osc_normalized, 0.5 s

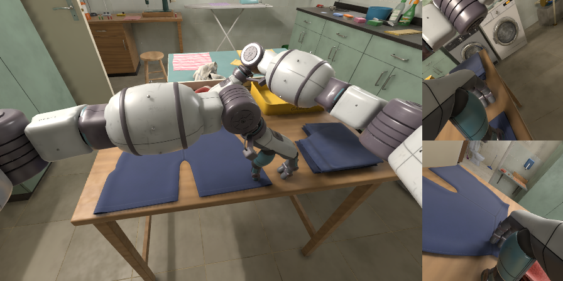R 873 -153 22, 0 5 -100, 1 100 5, 60, tips 21 18 153, 30 99 155, 6 99 155. L 571 -244 20, 1 0 -100, 0 100 0, 60, tips 21 -18 153, 30 -98 155, 6 -99 155. Base. Head -10 42. Camera 256 -14 465, 73 -13 -67, -17 -99 0

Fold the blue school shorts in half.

[0.004, -0.004, 0.016, 0.042, -0.001, -0.001, -0.03, 0.000, 0.000, 0.000, 0.000, -0.002, -0.006, 0.000, -0.010, -0.001, 0.000, 0.000, 0.000, 0.000, 0.000, 0.000, -0.03, 0.000, 0.000, 0.000, -0.007, 0.000, 0.000, 0.000, 0.000, 0.000, 0.000, 0.000, 0.000, 0.000, 0.000]
